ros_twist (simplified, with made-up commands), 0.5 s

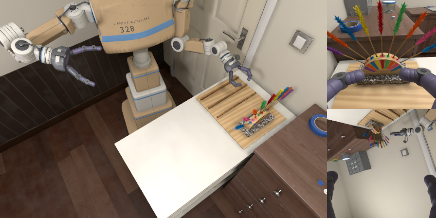R 404 -252 491, 28 88 -37, -85 41 33, 126, tips 0 -74 146, 0 74 147. L 509 430 205, 92 23 -31, 25 -97 0, 46, tips 0 31 130, 0 -31 131. Base. Camera 1042 -173 1062, -52 15 -84, 33 94 -4

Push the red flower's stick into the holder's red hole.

finished: true
